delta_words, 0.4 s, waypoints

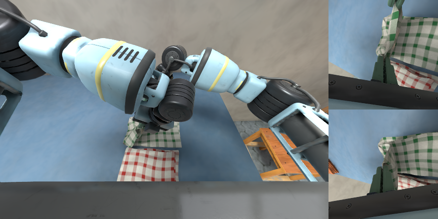R -77 345 318, -53 84 -12, 85 53 -5, 2. L -78 346 201, -51 84 20, 85 53 -3, 3. Base. Head 0 52. Camera 1307, 0 78 62, 100 0 0

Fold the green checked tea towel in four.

R right 35 down 36 tipright 1 close 2 L right 35 down 36 near 2 tipright 1 open 2 B500500500 E499499
